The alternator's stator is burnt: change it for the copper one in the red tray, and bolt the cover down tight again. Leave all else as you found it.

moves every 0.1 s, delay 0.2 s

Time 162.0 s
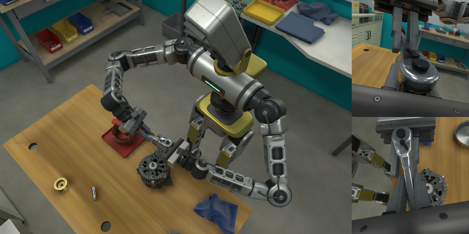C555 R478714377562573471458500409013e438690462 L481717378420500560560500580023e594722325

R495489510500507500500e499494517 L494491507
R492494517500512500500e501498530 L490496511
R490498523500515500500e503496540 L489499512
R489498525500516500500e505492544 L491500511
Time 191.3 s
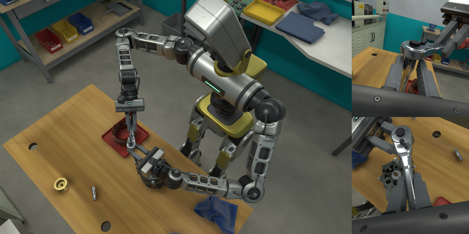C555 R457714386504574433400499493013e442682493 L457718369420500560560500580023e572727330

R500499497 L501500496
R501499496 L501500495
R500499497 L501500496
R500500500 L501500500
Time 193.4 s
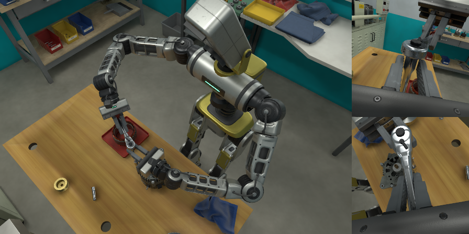C555 R449714383534575443414500450013e440685486 L456718369420500560560500580023e571727331

R492501492500484501500
R493501492500484501500
R493501491500484501500
R494501491500483501500
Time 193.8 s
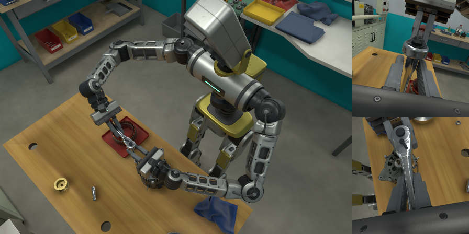C555 R445714380547575453429500429013e438687476 L456718369420500560560500580023e571727331

R495501490500483501500
R496501491500485501500
hold
R500502500500501501500
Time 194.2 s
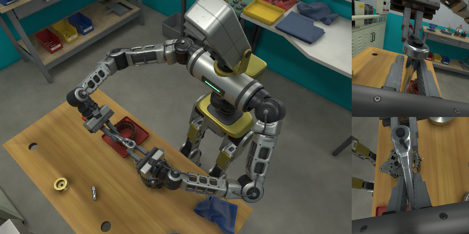C555 R443714377557575467450500414013e437687463 L456718369420500560560500580023e571727331

R501502502
hold
hold
hold
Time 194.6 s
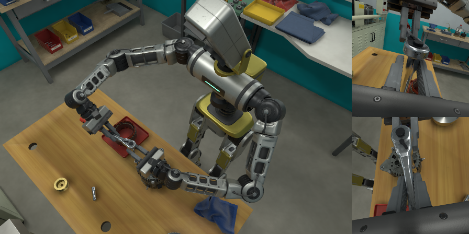C555 R443714377558575468452500413013e437686460 L456718369420500560560500580023e571727331

R500500499 L500498500
R500498500500502501500 L500497500
R502498503500507500500 L500497500
R504498506500513500500
R506498508500516500500
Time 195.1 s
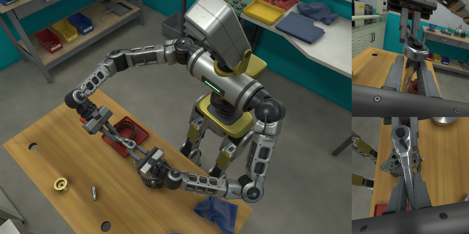C555 R443714377558575468451500413013e437686460 L456717369420500560560500580023e571727330

R506498508499515500500e502498530
R503500505499509500500e501496517 L500502500
R501501502500503500500 L500504500
R500501500
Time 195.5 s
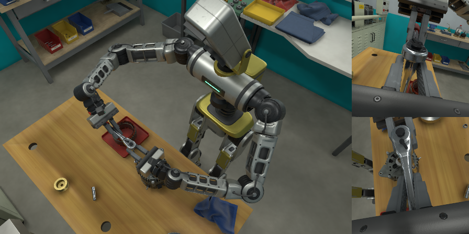C555 R445714380549575456433500425013e438687472 L456717369420500560560500580023e571727330

hold
R500501500
hold
hold
R500499499 L500499500
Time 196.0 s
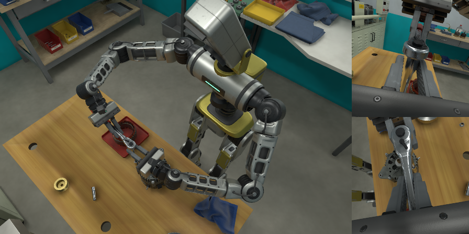C555 R445714380548575454431500427013e438686474 L456718369420500560560500580023e571727331

R500497500 L500497500
R502497502500505500500
R504497504500509500500
R503499503 L501501500
R501502501 L501503500
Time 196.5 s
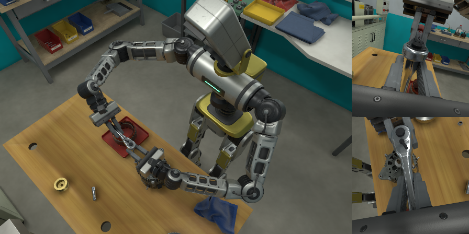C555 R446714380546575452428500431013e438686475 L456717369420500560560500580023e571727330

hold
hold
hold
R500499500 L500498500
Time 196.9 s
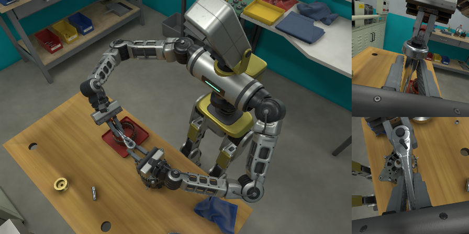C555 R446714381545575451426500433013e438686477 L456718369420500560560500580023e572727331

R501497500500501500500 L500497500
R503496502500505500500 L500497500
R504497503500509500500 L500499500
R503500503 L500501500
R501502502 L500503500
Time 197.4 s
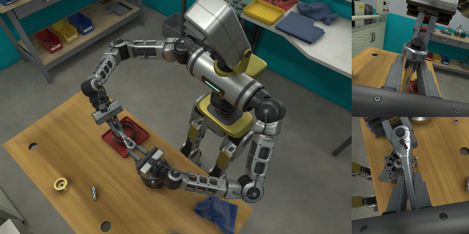C555 R447714381543575450424500435013e438686478 L456717369420500560560500580023e571727330

L500503500
R500500500500500500500
hold
hold
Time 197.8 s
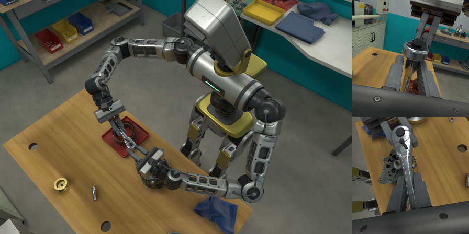C555 R447715382540575447420500440013e439686481 L456718369420500560560500580023e571727331

L501501500
R501499500
hold
L500500500
R503500505500498500500 L498500498
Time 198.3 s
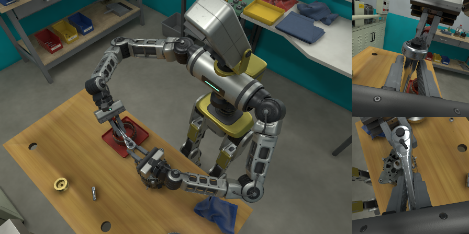C555 R447715382540575447420500440013e439686481 L456718369420500560560500580023e572727331

R504500508500495500500 L495499497
R503500507501492499500 L487499504
R501499503502489499500 L477499510
R503499502502490500500 L471501515
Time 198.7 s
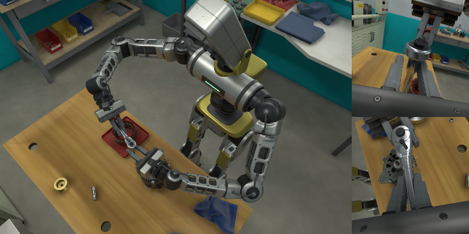C555 R448715383540575447421499439013e439686482 L456719369421500561561500579024e571727331

R505499501 L472501516
R501499495502499499500 L485499513
R496499488502504499500 L500497508
R494498488 L514498498
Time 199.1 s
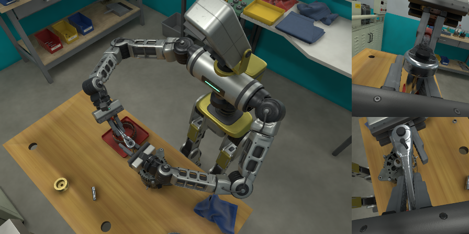C555 R446715383543575449424499435013e439686480 L447719376421499561561500579024e561727335

R495499493499504500500 L524500490
L529501486
R495500498498506500500 L528502485
R499500505499501500500 L516501487
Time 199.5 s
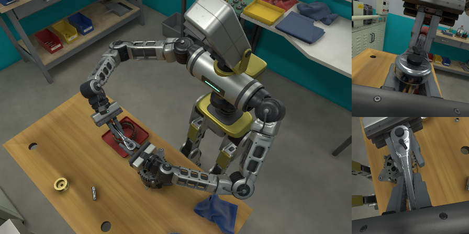C555 R446715380544576452425501434013e438686476 L450718374420500560560499580024e565727333

R504500512499497500500 L501499492
R506500511499496500500 L485499502
R505499507 L476499511
L471500514
